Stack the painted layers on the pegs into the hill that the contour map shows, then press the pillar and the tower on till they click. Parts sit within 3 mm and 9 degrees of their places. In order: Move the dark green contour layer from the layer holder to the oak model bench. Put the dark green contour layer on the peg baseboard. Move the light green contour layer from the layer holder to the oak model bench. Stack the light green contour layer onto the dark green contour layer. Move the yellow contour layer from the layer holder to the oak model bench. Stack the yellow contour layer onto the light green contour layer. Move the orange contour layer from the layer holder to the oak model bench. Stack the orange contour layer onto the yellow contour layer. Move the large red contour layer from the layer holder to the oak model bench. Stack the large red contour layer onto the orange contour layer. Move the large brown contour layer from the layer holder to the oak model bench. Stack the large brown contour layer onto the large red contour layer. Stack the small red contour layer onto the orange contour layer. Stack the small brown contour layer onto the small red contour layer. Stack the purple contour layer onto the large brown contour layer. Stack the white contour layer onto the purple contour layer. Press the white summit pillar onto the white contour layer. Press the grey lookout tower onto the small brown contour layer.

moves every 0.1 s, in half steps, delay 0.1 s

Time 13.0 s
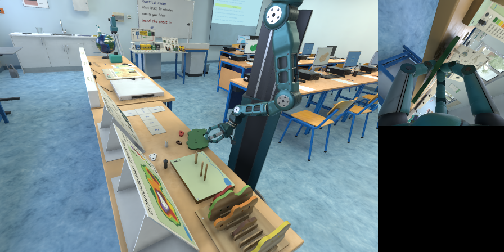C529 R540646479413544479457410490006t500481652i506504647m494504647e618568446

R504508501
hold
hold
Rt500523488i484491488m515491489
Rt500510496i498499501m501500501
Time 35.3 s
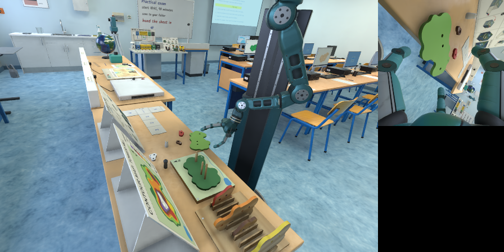C529 R544637480426564521457431559131t500427652i564537653m436537653e638563460

R474476515458562482500t500505500i491495500m509495500
R468484516458562480500t500504500i497498500m504498500
R461494519458562478500t500505500i497498500m503498500
R459502523461562477500t500498500i497498500m504498500
R457510523463564477500t500507501i483490500m517490500
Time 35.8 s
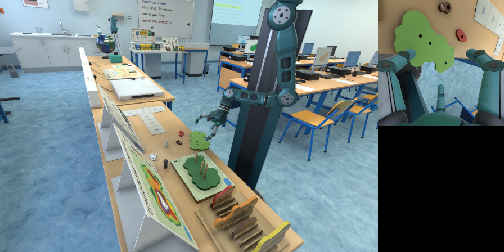C529 R536633484456586527494468594112t500435653i556533653m445532653e625569463

R457514521463564475500t500501500i498499500m501500500
R461518519465560475500t500507500i494497500m505497500
R467520518467554477500t500500499i507504499m492505499
R474520513472548480500
R478518511476540483500m494503500
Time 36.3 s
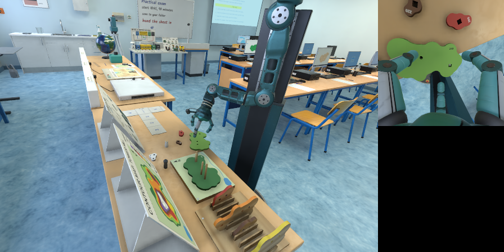C529 R527638489488599512543494590101t500439653i550529653m450529653e603574470

R485516508482532485500t500499500
R489512507485524488500
R494506503493512493500
hold
hold
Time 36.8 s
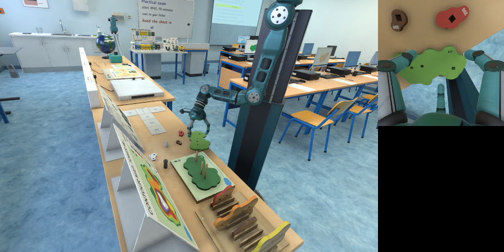C529 R524641490501600500561499579108t500438652i553531652m446531653e593574474

R502518500
R502536500t500504500i497498500m502499500
R500538500
R498532500t500507500i492496500m507496500
R500518500t500501500i499499500m503498500
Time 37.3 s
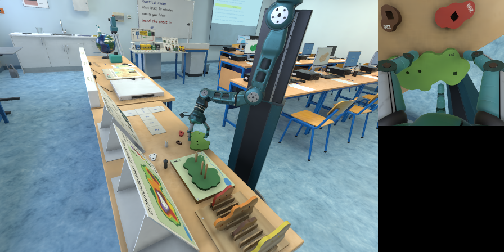C529 R524648490501600500561499579103t500441652i551530652m447530653e592574475

Rt500501500i495497500m504498500
Rt500499500i502501500m499501500
Ri497498500m502499500
Rt500504500i495497500m504498500
R500502500t500505500
Rt500500501i495497500m504498500
Rt500502500i496498500
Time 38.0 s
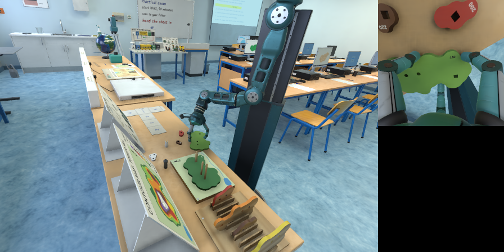C529 R524649490500600501561499579093t500443653i546527652m452528653e591574475

Rt500506500i492496500m508495500
Rt500510499i488493499m512493499
hold
Ri488493499
Rm512493499
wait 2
R500476486498498500500
R496450471496494497500
R491432446492488497500
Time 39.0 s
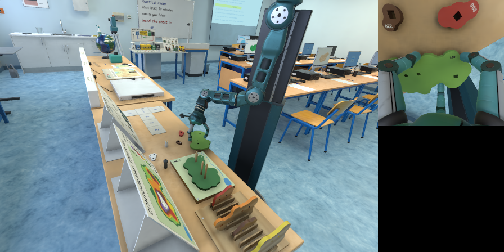C529 R524646488500600500560500580091t500445652i545526652m453527653e592574475

R488426422491482495500
R487428403491480495500
R486432395490480497500
R486440389490480497500
R487446383492480499500
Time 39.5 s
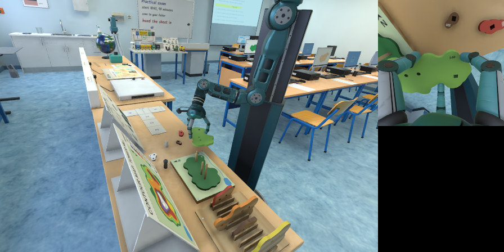C529 R521627465504600494546504589091t500445652i545526652m453527653e592574473

R490456380496480501500
R492464380498480502500
R495476386502482502500
R496488393503484504500
R498500407505486507500
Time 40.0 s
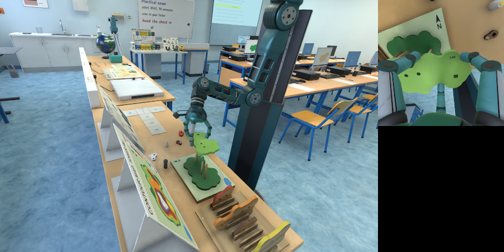C529 R519618434505600495529504596091t500445652i545526652m453527653e585574470

R500506423505486507500
R502508440505488505500
R500508454505492505500
R501506476
R499500492
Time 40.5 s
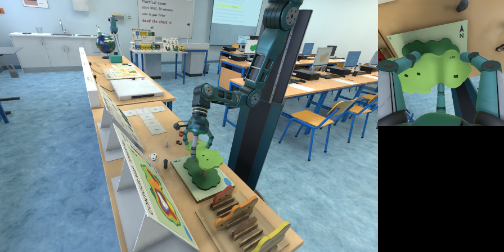C529 R520620416500600501519499598091t500445652i545526652m453527653e581572464

hold
hold
hold
hold
R500502500
R500504500
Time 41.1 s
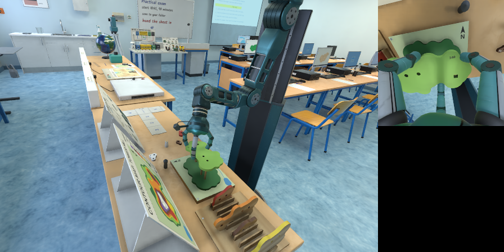C529 R519620416500600501520499598091t500445652i545526652m453527653e580572464

R500512500
R500522500
R500534500
R500542500
R500548500
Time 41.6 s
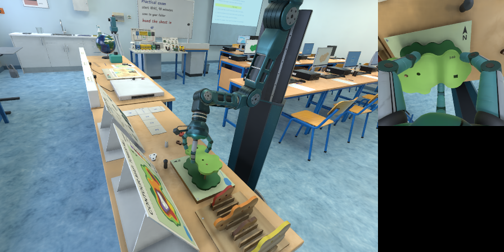C529 R519626416500600501520499598091t500445652i545526652m453527653e581573464

R502550500
R502550500
R500548500
R500540500
R500530500
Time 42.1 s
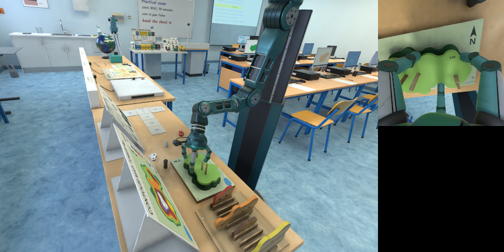C529 R519639416500600501519499598091t500445652i545526652m453527653e581572464

R502516502
hold
Ri488495499m512492499
Ri488495499m512492499
Rt500507500i491496499m509494499
R500500500t500502500i497499500m503498500
Rt500499500i501500500m499500500
Rt500499500i501501500m499501500
Rt500498500i502501500m498501500
Rt500498500i502501500m498501500
Rt500494500i506504500m495503500
Rt500496500i506504500
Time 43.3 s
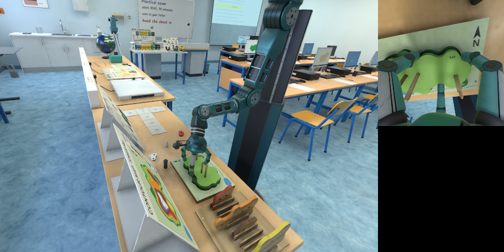C529 R519642416500600501520499598096t500442652i547527652m451528653e580572464

hold
hold
hold
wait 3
R502486498
R503472492500498498500
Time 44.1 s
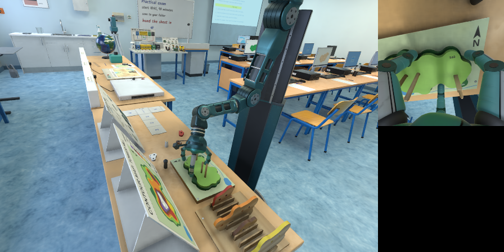C529 R519642416500600501520499598107t500438652i553531652m447531653e580572464

R509466479500492498500
R515464466500488498500t500506500i497498500m502499500
R524462453500486498500t500512500i492495500m507496500
R528462443501484496500t500514500i489494500m510494500
R533464436501484496500t500508500i489494500m510494500
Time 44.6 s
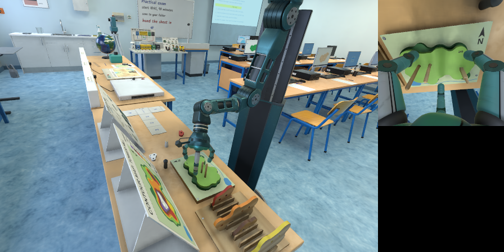C529 R523634409501600501512499599099t500443653i550529652m449530653e580572462

R535468432499484496500t500504500i489494500m510494500
R539470431499482496500t500505500i490494500m510494500
R537472430498482498500t500510500i490494500m510494500
R539474433498484498500t500512500i490494500m511494500
R541476433499486496500t500512500i490494500m511494500
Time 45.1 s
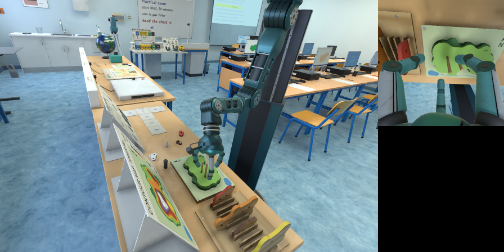C529 R533625391504600501496499600067t500456653i535520652m464521653e577570454

R541478431499486496500t500512500i491495500m511494500
R541478431498486498500t500503499i498499499m503498499
R543478431496486497500t500506498i493496498m508496497
R545478431496486497500t500504500i498499500m502499500
R545480431498486500500t500503500i497498500m504498500
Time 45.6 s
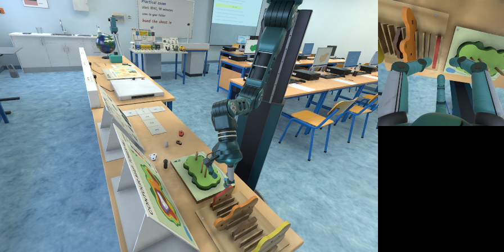C529 R544619373506600501482500598041t500469652i524514651m476514652e576567443

R545482433498486500500t500504499i495497498m506497498
R547482434498486500500t500499500i501501500m499500500
R549484434498486500500t500502500i498499500m502499500
R549488436498486502500t500499501i503502502m496502502
R548490440498486502500i499500500m501499500
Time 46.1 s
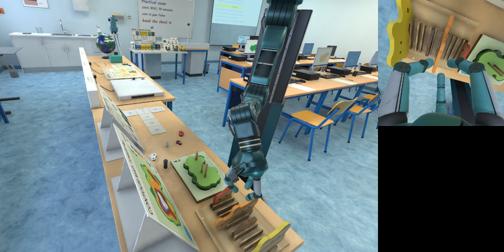C529 R557614355506600501470501595033t500474652i521512651m480512651e577561431

R548494444498488502500t500500501i502501501m498501501
R545500449498488502500
R542508457497490504500
R539512465499490504500
R534514472499492504500
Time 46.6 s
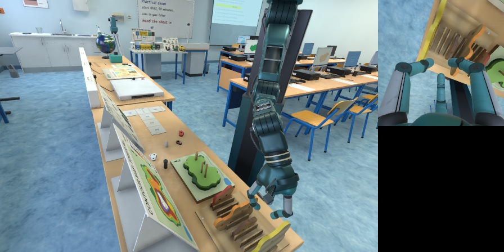C529 R570614340503600500459501591035t500474653i522513652m478513653e580554419

R529514478499492504500
R526516483500494502500
R522512487500494502500
R511508493
R502502498
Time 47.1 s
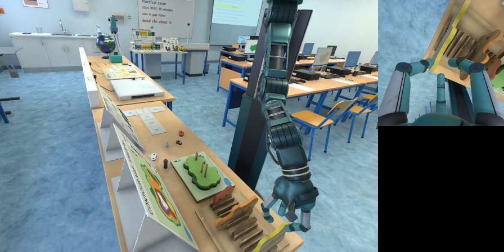C529 R577618335500600501452499588035t500474653i523513652m478513653e583549413

hold
hold
R500516500t500503500i498499500m503498500
R500532498t500505500i496498500m505497500
R500536498t500505500
